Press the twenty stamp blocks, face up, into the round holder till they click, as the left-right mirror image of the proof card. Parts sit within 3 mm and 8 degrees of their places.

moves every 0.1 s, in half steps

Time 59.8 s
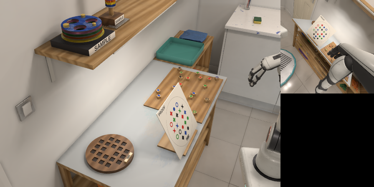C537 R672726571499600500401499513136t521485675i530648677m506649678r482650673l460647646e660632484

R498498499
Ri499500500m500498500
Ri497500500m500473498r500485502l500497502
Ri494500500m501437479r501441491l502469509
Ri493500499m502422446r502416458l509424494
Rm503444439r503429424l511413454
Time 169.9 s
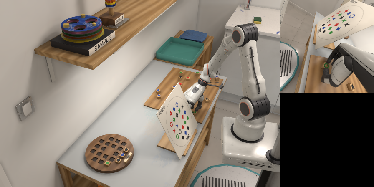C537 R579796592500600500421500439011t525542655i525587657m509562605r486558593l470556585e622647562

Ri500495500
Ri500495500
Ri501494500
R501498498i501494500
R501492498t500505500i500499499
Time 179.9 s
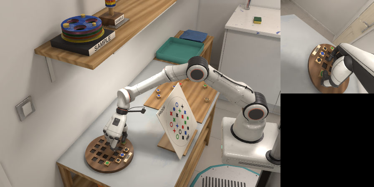C537 R465793520501600502453502412028t524531660i523600657m509562605r486557593l470556584e564676534

R513470554494504501500
R519468584496510502500t500501497
R525472604499510502500t499503495
R529478617498510499500t499503495
R533482619498512499500t499501497
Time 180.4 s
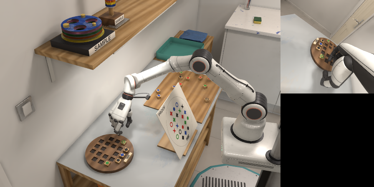C537 R471786546500600500446500416027t524533656i523600657m509562605r486557593l470556584e569672544

R539484620500512500500t500500498
R544486619501512498500
R550488614501512498500
R559490612501512498500
R566492607501512498500
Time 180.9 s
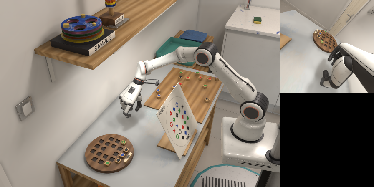C537 R484783578499600499436499423027t524533655i523600657m509562605r486557593l470556584e578669557

R573492604501512498500
R579494599501512498500
R585494593501512498500
R593496584501512498500
R599496578502512497500
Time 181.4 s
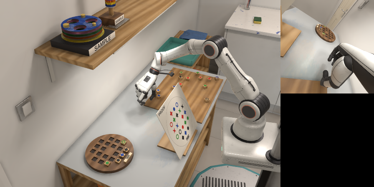C537 R507781604499600499428498431027t524533654i523600657m509562605r486557593l470556584e590665567

R605498573502512497500
R608498565501512498500
R611500557501510498500
R617500552502510497500
R620502542500510496500
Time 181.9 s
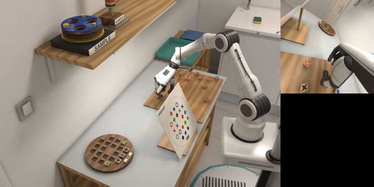C537 R538781621499600500421499439027t524533654i523600657m509562605r486557593l470556584e605659572

R622502536499510497500
R623504527499510497500
R626504522499512497500
R626506515500510496500
R626508508500510496500
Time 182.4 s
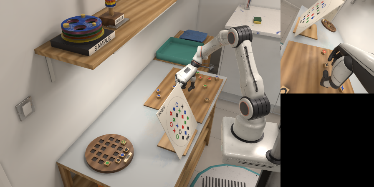C537 R572783627499600500415499448027t524533654i523600657m509562605r486557593l470556584e620654572

R623510501499510497500
R623514498499508497500
R608516496500508496500
R590518494500506496500
R569518492499504497500
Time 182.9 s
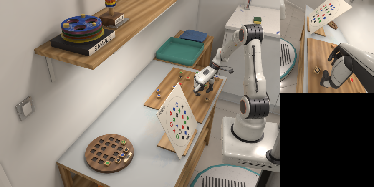C537 R601787627498600501411499455027t524533655i523600657m509562605r486557593l470556584e633651572

R552520493499504497500
R530518493
R515516495
hold
hold
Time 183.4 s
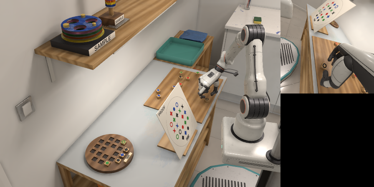C537 R607791626499600500410499456027t524533654i523600657m509562605r486557593l470556584e637652573

hold
hold
hold
hold
hold
R498500496
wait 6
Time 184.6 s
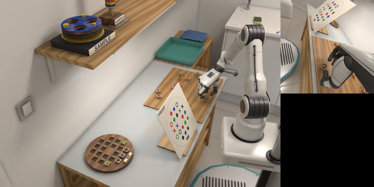C537 R607791626500600500410500456027t524533654i523600657m509562605r486557593l470556584e636652573

R495508497t501507500i501495500
R492518495
R492522495i500495500
R493518496500498500500t500503500i500495500
R496512495i501495500
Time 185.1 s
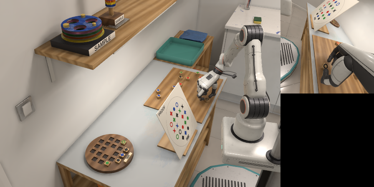C537 R605795625500600500410500456017t524539655i524594657m509562605r486557593l470556584e635654575

R499506497i501495500
R501502498t500502500i501495500
Rt500503500i500495500
Rt500503500i500495500
Rt500504500i500495500
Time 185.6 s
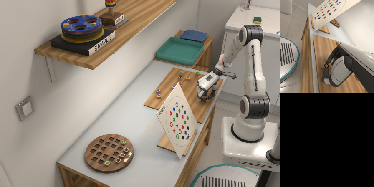C537 R605796625500600500410500455010t524543655i525586657m509562605r486557593l470556584e635654576

Rt500504500i501495500
Rt500500499i500498499
Rt500501499m500500497r499500497l500500498
Ri500498498m500500495r500500496l500500496
R498494499t501504499i501497499r500500496
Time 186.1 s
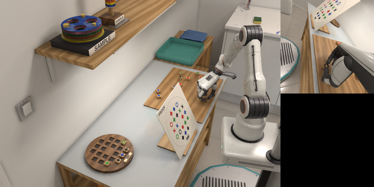C537 R605796625500600500410500455009t524543655i525584657m509562602r486557590l470556582e635654576

R498486499m500500496r500501496l500501497
R501474498
R501468498t500503499m500500497r499501497l500501498
R499470497
R499476497
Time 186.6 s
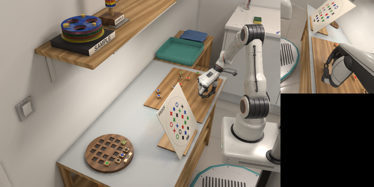C537 R605789625500600500410500455008t524543655i526584657m509562597r486558586l469557578e636651572

R499486497
hold
hold
hold
R489488495
R476474489501498498500
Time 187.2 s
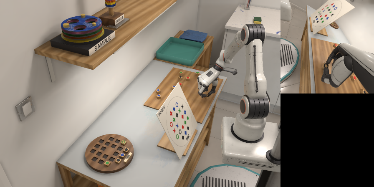C537 R604787625499600500410499455008t524543655i526584657m509562597r485558586l469557578e635650571

R459458483499496497500
R440446478499494497500
R419438471499492497500
R404436464497490498500
R396440459497490498500
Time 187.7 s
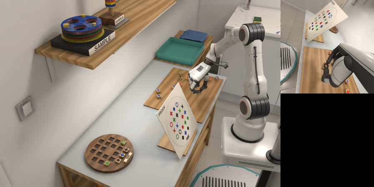C537 R586773618503600499414502450008t524543655i526584657m509562597r485558586l469557578e629645560

R393446455498490499500
R393452452498490499500
R391456448498488499500
R393464445498488499500
R393470441497490501500
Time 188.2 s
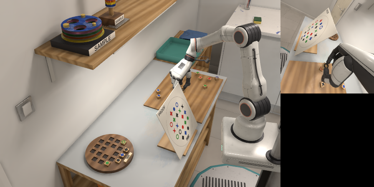C537 R556760605507600499420505440008t524543655i526584657m509562597r485558586l469557578e620642552

R392476435497490501500
R394480432498490499500
R399484428498490499500
R400490423497490501500
R402496420497490501500
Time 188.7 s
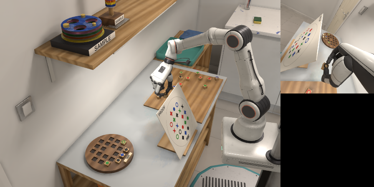C537 R528756586510599498426507433008t524543655i526584657m509562597r485558586l469557578e609644548

R404500417498490499500
R408504414498488499500
R411510414497488501500
R413518410497490501500
R415522410498490499500
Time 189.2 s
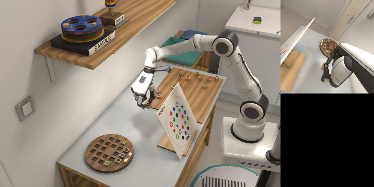C537 R502758562514599499435509425008t524543655i526584657m509562597r485558586l469557578e594650545

R418528409500488500500
R421536409500488500500
R423544410498488499500
R425550413497490501500
R428556416499490502500
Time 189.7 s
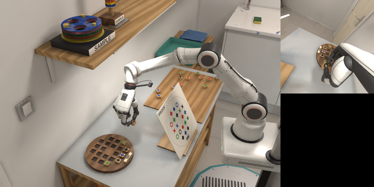C537 R482767539518598500443511418008t524543655i526584657m509562597r485558586l469557578e575663539

R432560421500490500500
R441558433500492500500
R452558445499494502500
R464550460498494503500
R474542474
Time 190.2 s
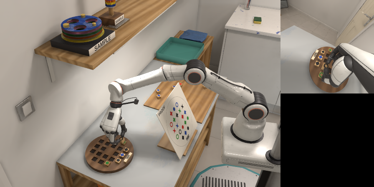C537 R466783519521598502451512414008t524543655i526584657m509562597r485558586l469557578e560682533

R486530489
R495520497499500502500
R498510499
hold
hold
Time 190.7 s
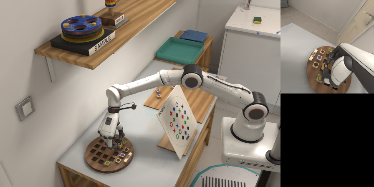C537 R463788517520598502452512413008t524543655i526584657m509562597r485558586l469557578e558686532

R502498504
hold
hold
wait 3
R503496502
R505496503
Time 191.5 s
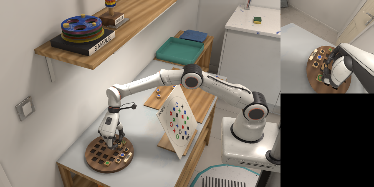C537 R463788517520598502452511413008t524543655i526584657m509562597r485558586l469557578e558686533

hold
hold
hold
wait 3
R500506500498502496500
R500514500497504493500
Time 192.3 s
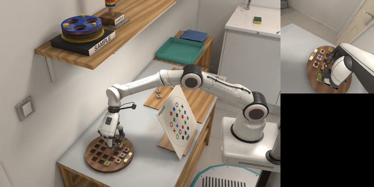C537 R463789517522598501451512414008t524543655i526584657m509562597r485558586l469557578e558687533

R501518503497502493500
R501514503498502496500
R502514501
R500510500
R500508500
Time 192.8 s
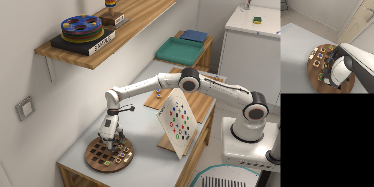C537 R463794517525597499450512414008t524543655i526584657m509562597r485558586l469557578e556692534

R498508499499500502500
R504506500497500512500
R511502502493500522500
R509498501496500517500
hold
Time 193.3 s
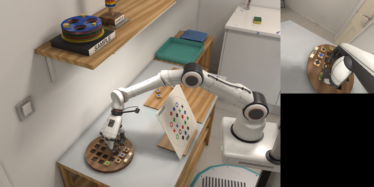C537 R464795517514599497449504414009t524543655i526584657m509562597r485558586l469557578e559685534

R502498501
hold
hold
hold
R502496501t501502499i500499499
Rt500499500i500499500
